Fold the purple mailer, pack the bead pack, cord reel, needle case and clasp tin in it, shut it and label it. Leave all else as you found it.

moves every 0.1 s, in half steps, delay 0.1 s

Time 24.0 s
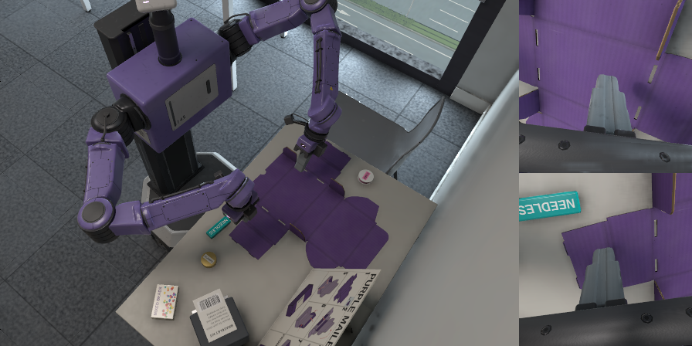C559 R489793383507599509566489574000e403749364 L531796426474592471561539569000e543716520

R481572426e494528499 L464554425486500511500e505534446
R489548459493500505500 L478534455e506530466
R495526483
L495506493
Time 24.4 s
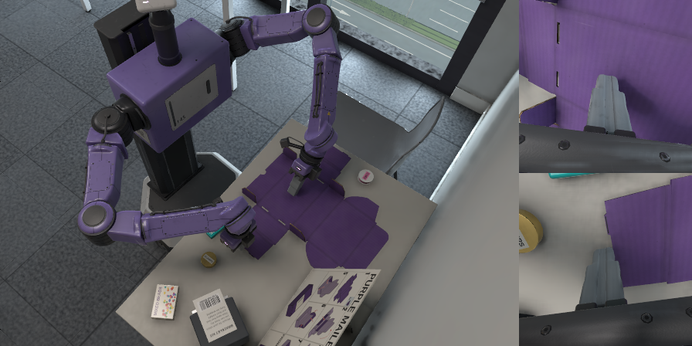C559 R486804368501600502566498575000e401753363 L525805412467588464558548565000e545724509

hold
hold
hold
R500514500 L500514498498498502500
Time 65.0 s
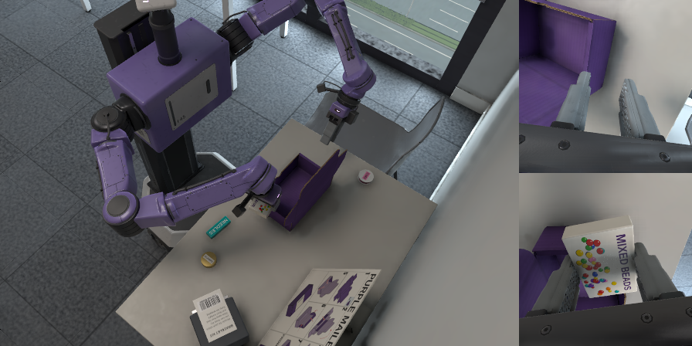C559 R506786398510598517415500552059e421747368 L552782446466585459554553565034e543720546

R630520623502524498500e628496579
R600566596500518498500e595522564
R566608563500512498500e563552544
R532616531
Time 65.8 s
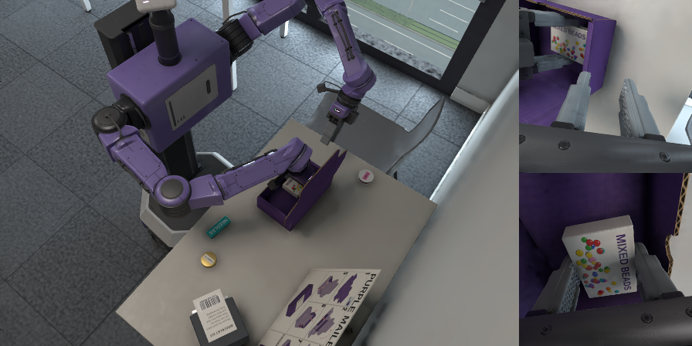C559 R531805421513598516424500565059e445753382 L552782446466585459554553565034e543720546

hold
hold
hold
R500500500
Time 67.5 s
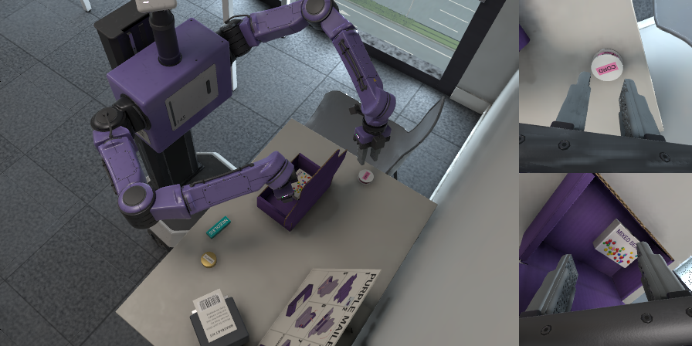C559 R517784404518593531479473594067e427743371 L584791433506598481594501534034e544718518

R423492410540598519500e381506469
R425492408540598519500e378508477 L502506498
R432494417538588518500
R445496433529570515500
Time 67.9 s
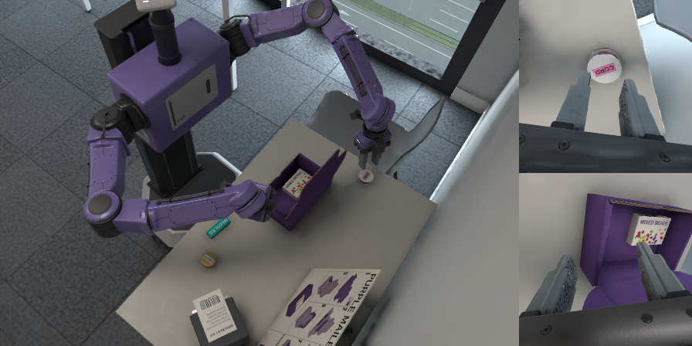C559 R505782389529588539532453582067e408743365 L585794432507598481594500534034e545720516

R464498456520546511500
R482496477
R492498489505510503500
hold
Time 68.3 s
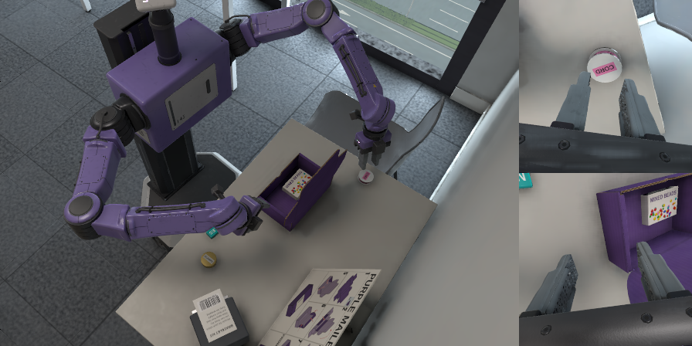C559 R499782382534585540554447565067e397744364 L585794432507598481594500534034e545720515

R500500498
hold
L500502500500500500538
L501516494
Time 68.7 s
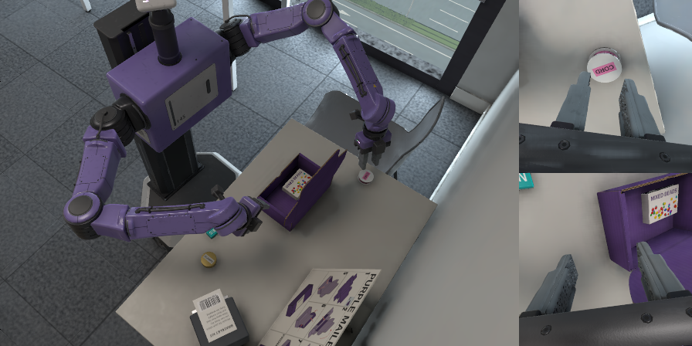C559 R499782382534585540555447565067e396744364 L585794432507598481594500534034e545720516

L501532486500502500500
L503546483
L503554483
L502556489
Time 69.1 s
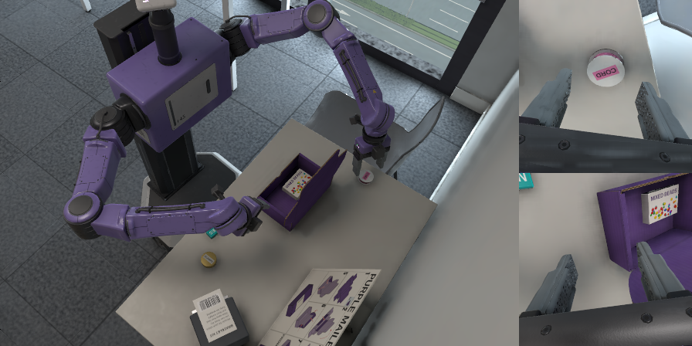C559 R499782382534585540555447565067e397744364 L585799430507598481594500533072e545722513

L501554494
L500546498
L500534500
L500520500
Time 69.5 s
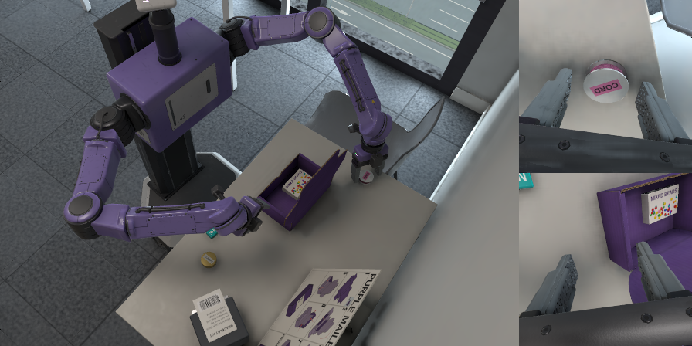C559 R499782382534585540555447565067e397744364 L586807429507598481594500533072e546726510

hold
hold
hold
L500500500498500500471
hold
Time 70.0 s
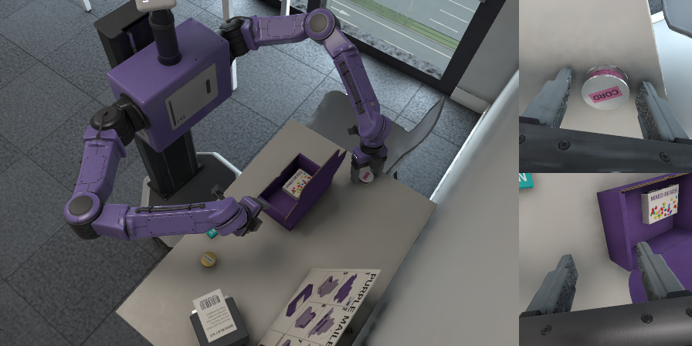C559 R499782382534585540555447565067e397744364 L586809429507598481594500533072e547727510

hold
hold
hold
hold
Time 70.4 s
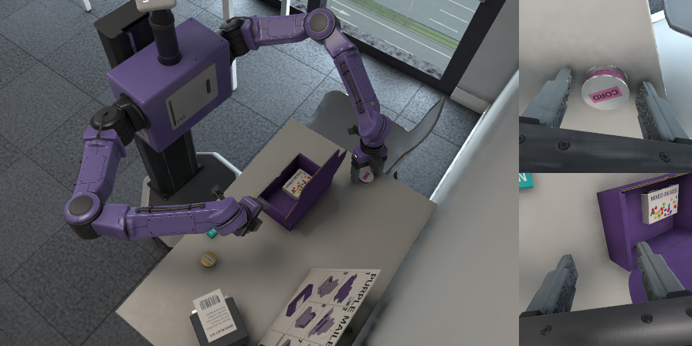C559 R499782382534585540555447565067e397744364 L586809429507598480594500533067e547727510

hold
hold
L498490500
L500446500502500500494e496486511
L497394505
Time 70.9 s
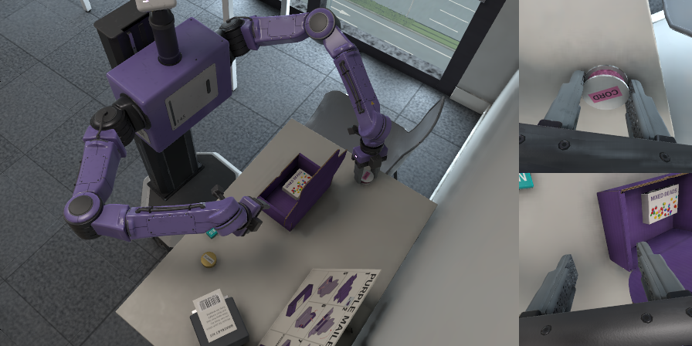C559 R499782382534585540555447565067e397744364 L586808429507598480594500533047e547727510

L483370531500498500500
L465378565500496500500
L444416606500492500500
L428454631500488500500e475456647
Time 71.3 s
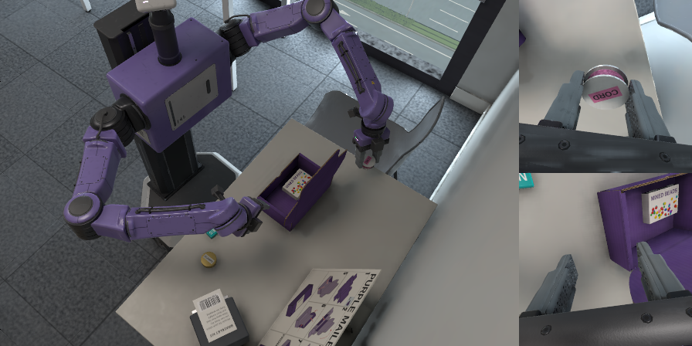C559 R499782382534585541555447565067e397744364 L583790434508598480594500534047e544719517

L411482636502484502500e471474654
L397496616502482502500
L390500542503478504500
L389500461502476502500
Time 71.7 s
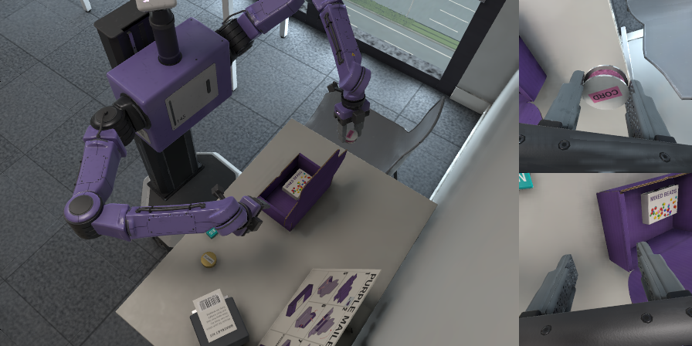C559 R499782382534585540555447565067e397744364 L569785454510598480590499543047e540713541

L394502397502472502500e472442391
L397502366500472502500e469448359
L399504356498472502500e463462348
L401502353498472500500e454472346
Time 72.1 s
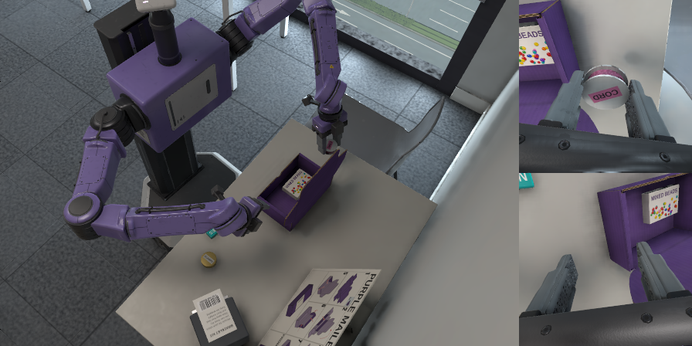C559 R499782382534585540555447565067e397744364 L552785439512598484583499556047e535704530

L400502351498472500500
L400502351498474500500
L400510351498474500500
L406526360498476500500e433530362
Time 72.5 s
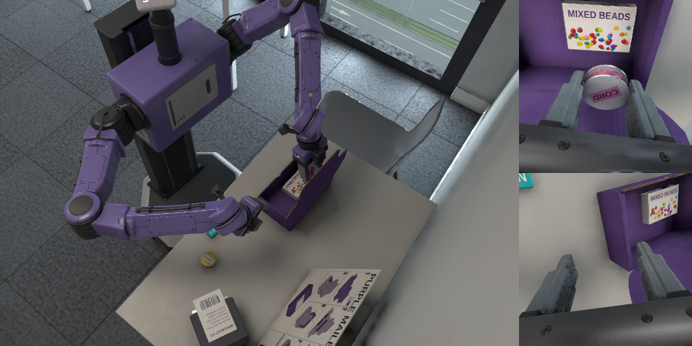C559 R499782382534585540555447565067e397744364 L537786416515598486573499568047e527701505

L428570393496480501500e453548383
L453610431e476556409
L480614467e491550439
L494592487498498500500e499538462
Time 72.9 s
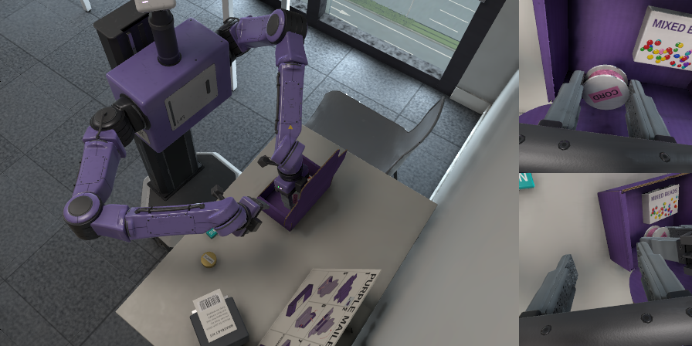C559 R498782382534585540555447565067e397744364 L526797399516598487566499575047e518707484

L497562496
L500540500
hold
L500510500
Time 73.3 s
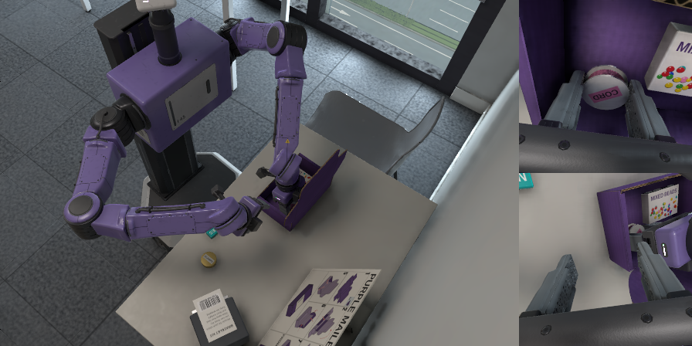C559 R499782382534585540555447565067e397744364 L526807399516598486565500576047e518712479

hold
hold
hold
R445514512469508510500 L500500500500500500510
R390526522440516519500e419476511 L500490502500500500508
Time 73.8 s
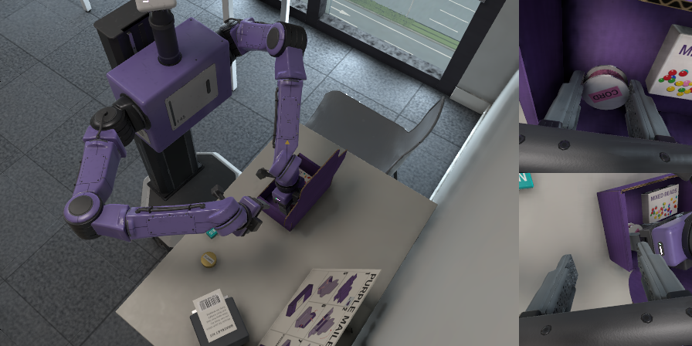C559 R499782382534585540555447565067e397744364 L526808399516598486565500576047e518712479

R341532531415524527500e400466518 L500442502
R329530533408526529500e410472518 L503390508498500502500
R366538526427520523500 L518368531494502511500
R417548515454512514500 L540380564489502520500
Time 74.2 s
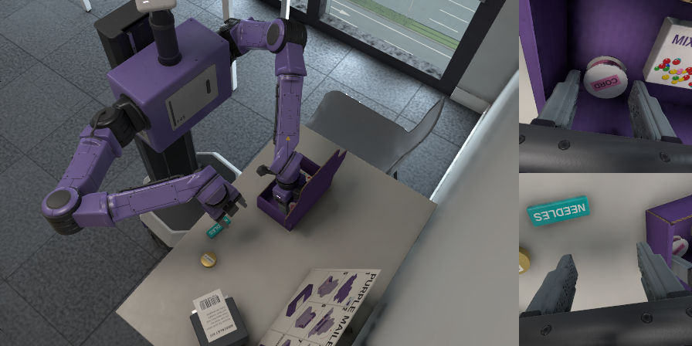C559 R478787386525597503567481572067e383739366 L526801399516598486565500576055e518709481

R465542506 L560418597483504531500e586474651
L574452621478504538500e605504676
R496510503496500503500 L581476634477504543500e609538690
L582486642476504545500
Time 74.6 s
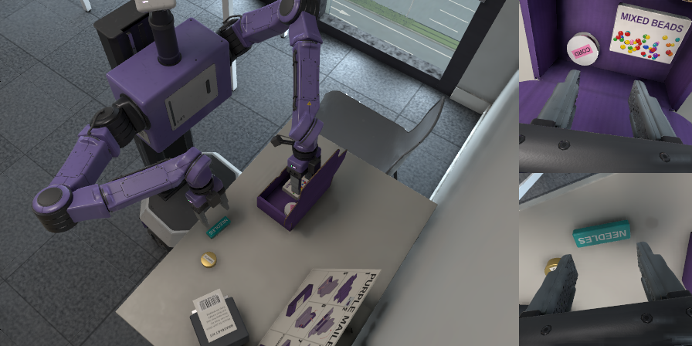C559 R468793387519597482571499570067e380740367 L534785411502598478566515574055e529703502

L583490644476506547500
L580492640476506545500
L568494618480506538500
L550498588485504529500
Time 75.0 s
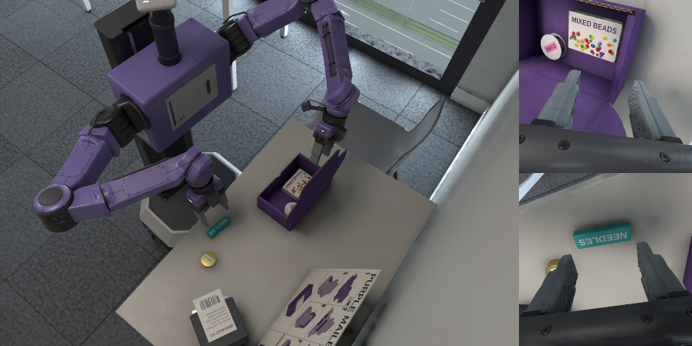C559 R468793388518597481571500570067e380740367 L547782434478591465560541568055e542714533

L530500554
hold
hold
hold
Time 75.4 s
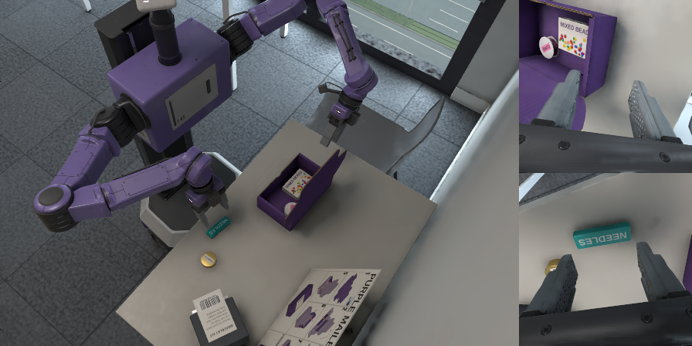C559 R468793388518597481571500570067e380740367 L553782445466585459556553564055e544722545

hold
R504524491500502500527
R507548484500504500500
R507570482
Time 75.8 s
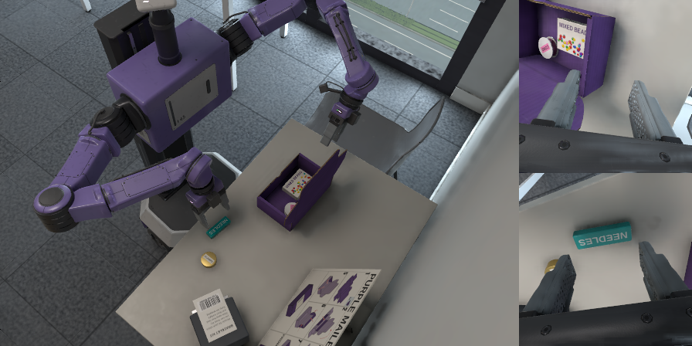C559 R468795387518597481571500570087e380740367 L553782445466585460556553564055e544722545

R506576487500504500500
R503566493
R502550498
R500528500
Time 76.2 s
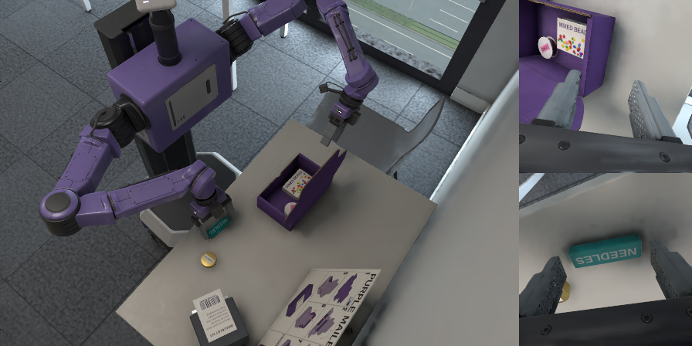C559 R469806385518597481573500569094e382743366 L553782445466585460556553564055e544722545

R500514500
hold
hold
hold
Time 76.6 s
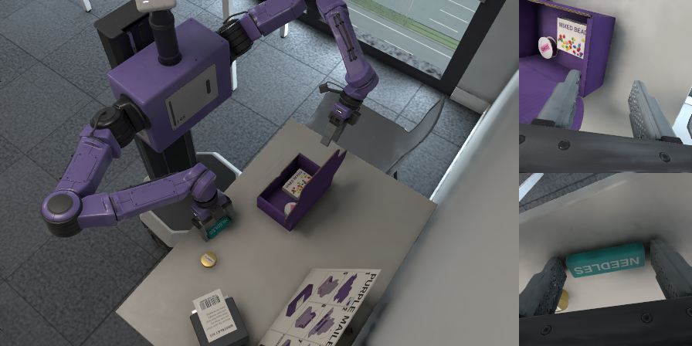C559 R469809385518597481573500568094e382744365 L553782445466585460556553564055e544722545

R500500500500500500482
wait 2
R500500500500500500494
R500490500
R500448500e494488503
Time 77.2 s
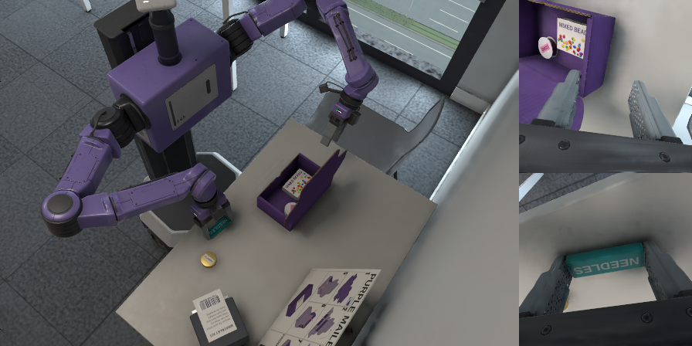C559 R469809385518597481573500568079e382744365 L553782445466585460556553564055e544722545

R504400501e497472505
R526374512500498500500
R557378522
R596414538500496500500
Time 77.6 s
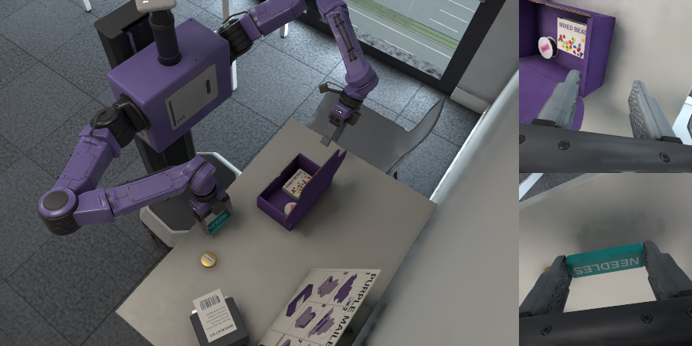C559 R470797385518596481573500568079e382741366 L553782445466585460556553564055e544722545

R627452548500494500500e639448506
R646480557500492500500e659464514
R653494560e663478526
R655498562502492498500e659488538
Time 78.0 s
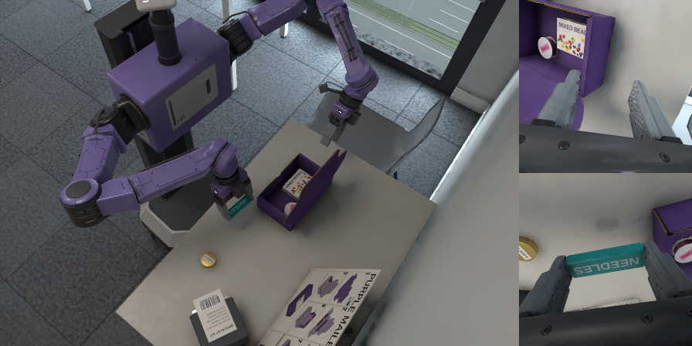C559 R488786392517597481571501570079e402731367 L553782445466585460556553564055e544722545

R655500562502492498500e654494552
R657500561501492496500e647506561
R657502561499492496500e641512572
R655512560499492496500e634524582
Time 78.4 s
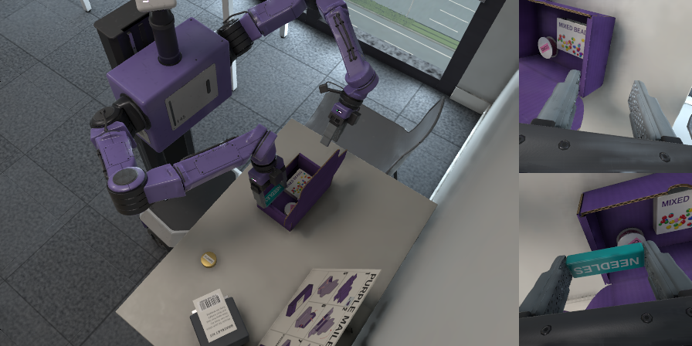C559 R512786401518597483568501573079e427729374 L553782445466585460556553564055e544722545

R644530555500492498500e623536586
R607570542e593554565
R566608527e560564538
R530612511e529560513
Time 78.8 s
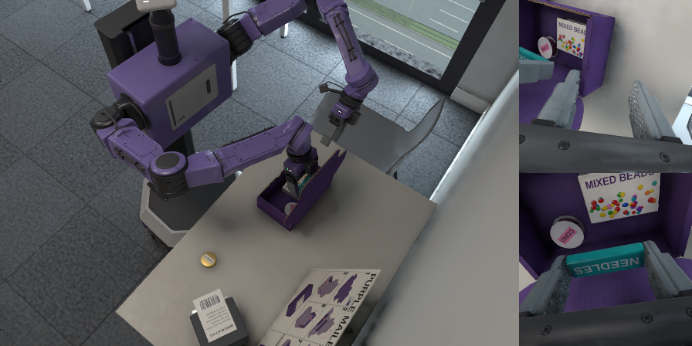C559 R535789411518597483565501576079e448734387 L553782445466585460556553564055e544722545

R511594502e513546502
R502564500e504532497
R500542500
R500524500
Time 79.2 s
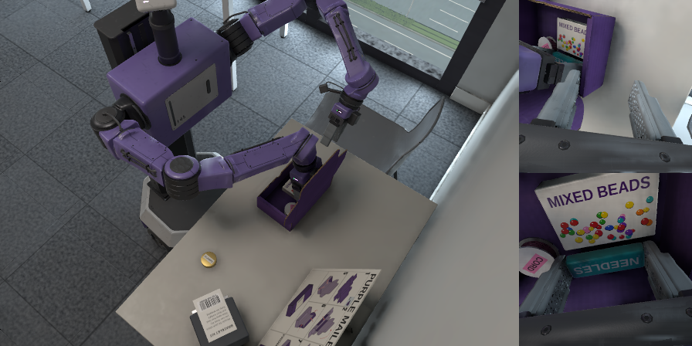C559 R539805412519597483565500576079e452742389 L553782445466585460556553564055e544722545

hold
hold
hold
hold
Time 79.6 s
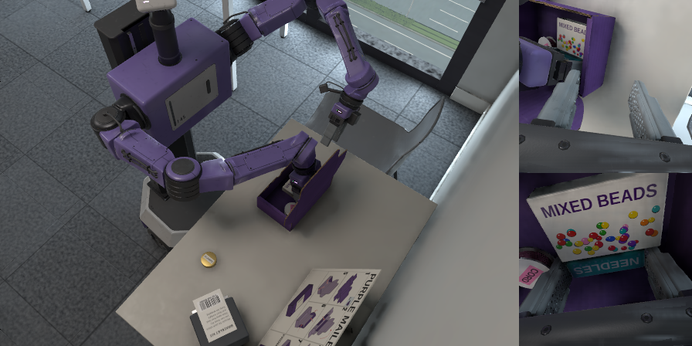C559 R539808412520597483565500576079e452743389 L553782445466585460556553564055e544722545

R498498500500500500510
R500490500500500500507
R500444500
R495394497e488450500
R475368484502500502500e471436487
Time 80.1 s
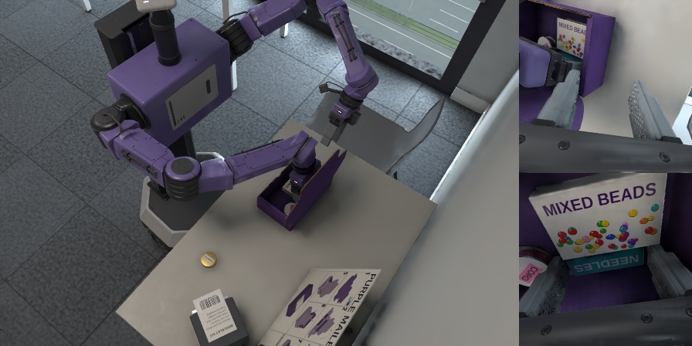C559 R539806412520597483565500576086e452742389 L553782445466585460556553564055e544722545

R448374469503500504500e447440467
R412416443505500507500e420456441
R383458424508500509500e394476421 Le502506502
R362488409508500511500e375494415
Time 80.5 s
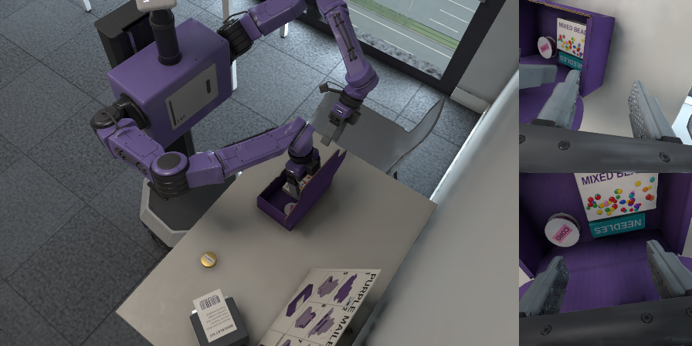C559 R533787408519597484565500576086e445733385 L553782445466585460556553564055e544722545

R351500405510500512500e362504419
R349506403510500512500e355510430
R347508404510500512500e356514445
R347508404508500513500e354520457
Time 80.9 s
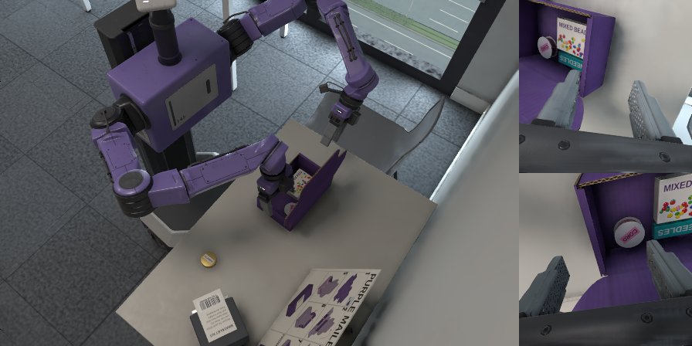C559 R511785393514598489565499576086e424732372 L553782445466585460556553564055e544723546

R347508406509500515500e354524469
R347506406509500515500e354526481
R349508403511502514500e360530492
R349512403510502512500e365532504
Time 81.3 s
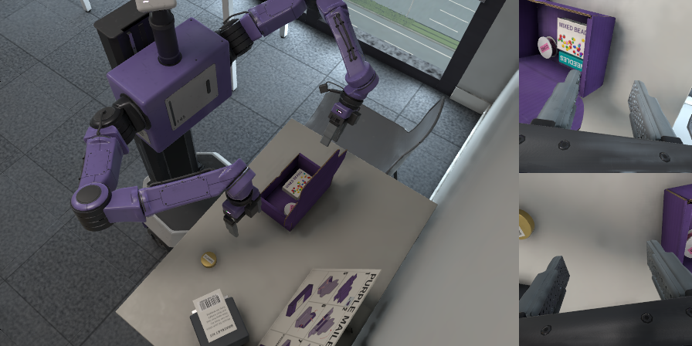C559 R487786378508600494564500576086e400736365 L553782445466585460556553564055e544723546

R356522410510500512500e378536512
R393538434
R434548461503500508500
R471542483
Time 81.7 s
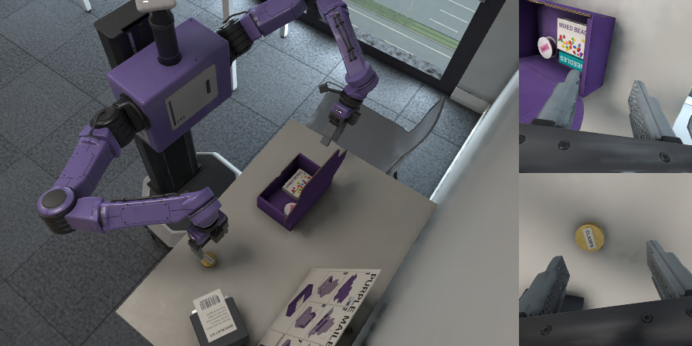C559 R465789363502600499565499576086e380741366 L553782445466585460556553564055e544723546

hold
hold
hold
hold
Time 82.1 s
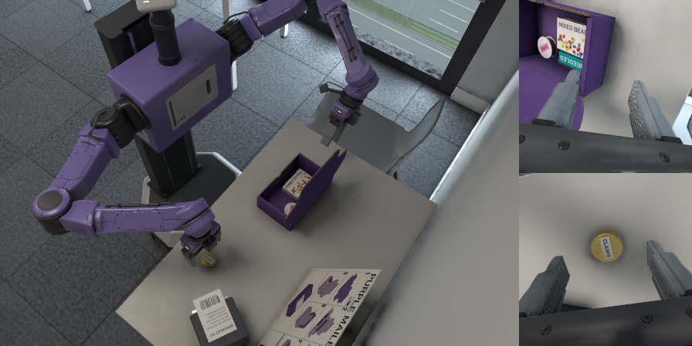C559 R461794361500600500565500576086e377743367 L553782445466585460556553564055e544723546

hold
R507524495500500500484
R512548490
R514570487
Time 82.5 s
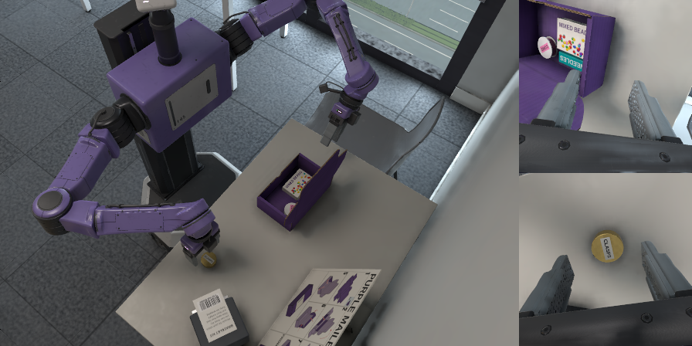C559 R462795361500600500565500576070e378743367 L553782445466585460556553564055e544723546

R510576490
R505566495
R502550498
R500530500
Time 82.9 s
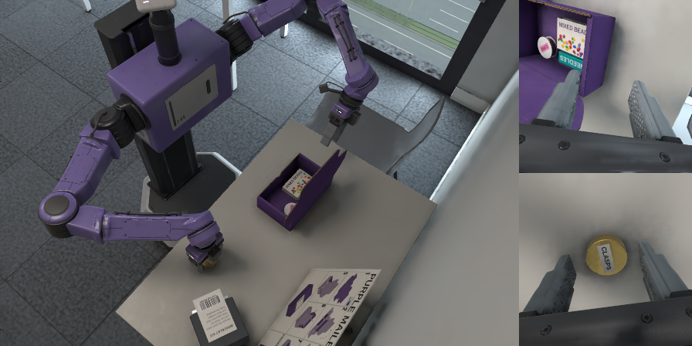C559 R463807359500600500565500576070e380746366 L553782445466585460556553564055e544723546

hold
hold
hold
hold
R500500500500500500470
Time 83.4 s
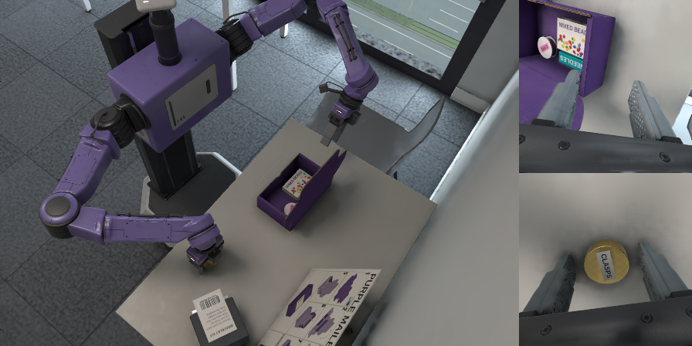C559 R463809359500600500565500576070e380747366 L553782445466585460556553564055e544723546

hold
hold
hold
R500490500e502502500
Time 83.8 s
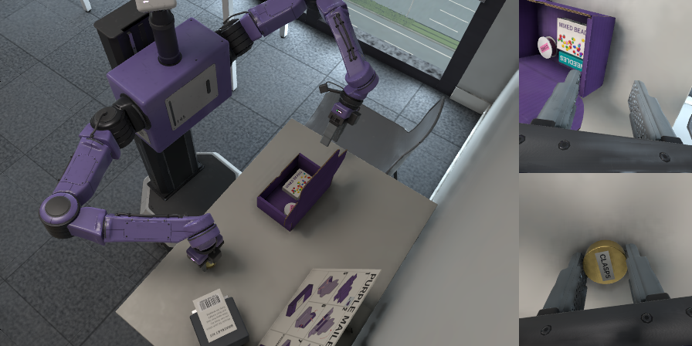C559 R463809359500600500565500576044e380747366 L553782445466585460556553564055e544723546

R500444500500500500495e496492501
R505392505
R529370527
R559380555
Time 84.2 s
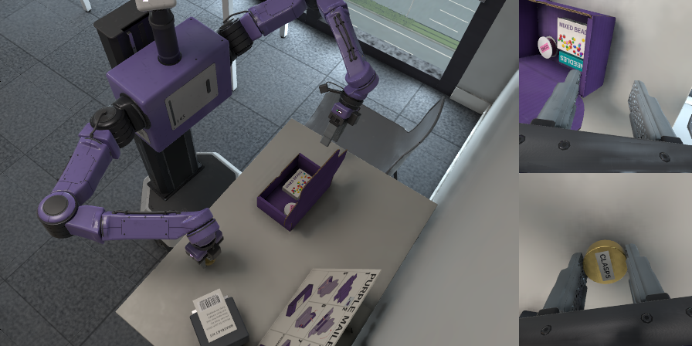C559 R464800360501600500565500576044e380746366 L553782445466585460556553564055e544723546

R590418583
R612454604e615458498
R624482616e633466505
R630494623e643472515
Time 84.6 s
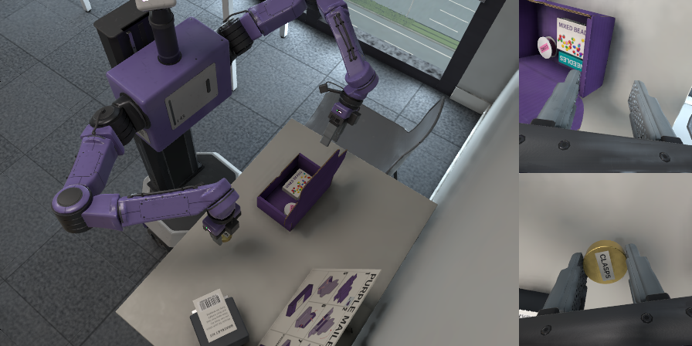C559 R478787373500600500565501576044e392737365 L553782445466585460556553564055e544723546

R632496625e649472528
R634498626e649476540
R632508625e650486552
R625524618e638500558
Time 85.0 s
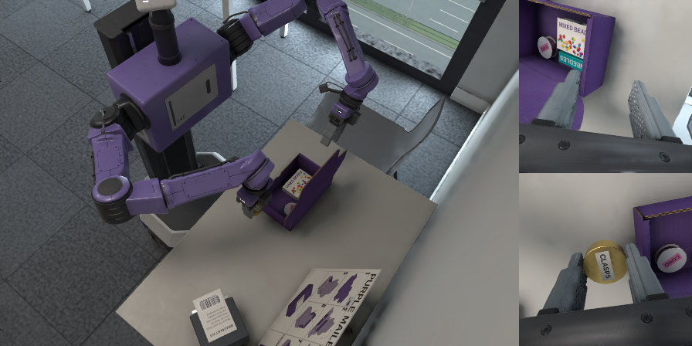C559 R499786392499600500565501576044e415732369 L553782445466585460556553564055e544723546

R595570591e607530544
R561612556e571556524
R529618527e538562505
R510596508
